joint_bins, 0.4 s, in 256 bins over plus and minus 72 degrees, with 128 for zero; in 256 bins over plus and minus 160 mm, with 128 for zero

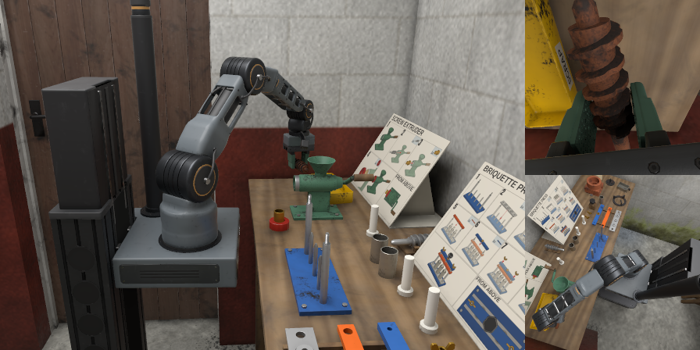R joints -54 40 80 0 61 129, 376 435 919, 0 0 -100, -97 -26 0, 36. Torso joints 459. Base. Camera 213 -995 1366, 3 95 -32, 100 -3 1

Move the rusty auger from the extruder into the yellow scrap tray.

129 132 122 128 130 134 0 128 128 128 128
